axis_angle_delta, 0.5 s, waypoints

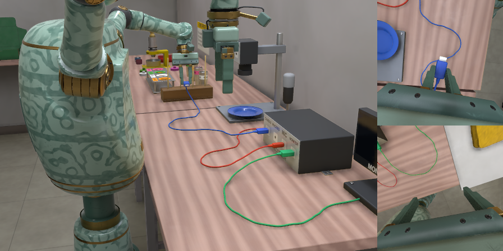R 350 -322 370, 0 0 -100, 0 -100 0, 110. L 319 588 162, 1 -31 -95, -100 -2 0, 24. Base. Camera 213 -1271 591, 6 95 -32, 100 -7 -2

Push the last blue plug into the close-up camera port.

right position: 0.0 0.0 0.0
left position: 4.8 -0.1 4.5; rotation: 0.00 0.01 1.00 34.5; gripper: 0.0
base: 0.0 0.0 0.0
